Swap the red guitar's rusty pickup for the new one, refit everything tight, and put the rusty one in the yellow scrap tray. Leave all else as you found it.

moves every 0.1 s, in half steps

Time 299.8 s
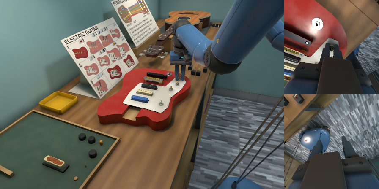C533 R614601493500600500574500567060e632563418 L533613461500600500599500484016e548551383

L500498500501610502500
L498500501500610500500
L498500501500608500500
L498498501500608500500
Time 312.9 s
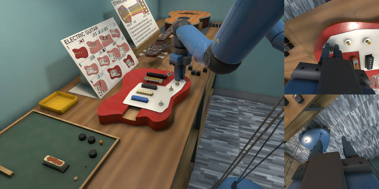C533 R614601493500600500574500567060e632563418 L533613461500600500420500440016e548551383

hold
L500500500500502500515
L500500500500502500510
L500500500500500500500
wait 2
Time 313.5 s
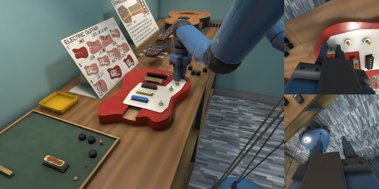C533 R614601493500600500574500567060e632563418 L533613461500600500420500440027e548551383

hold
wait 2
L500486500
L500474500
L500468500
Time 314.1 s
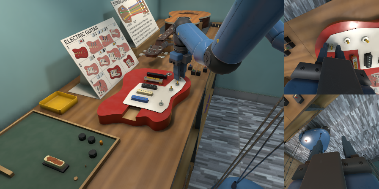C533 R614601493500600500574500567060e632563418 L533610461500600500420500440026e548551383

L499464498
L499470498500494500500
L499482498500486500500
L498486496500466500500
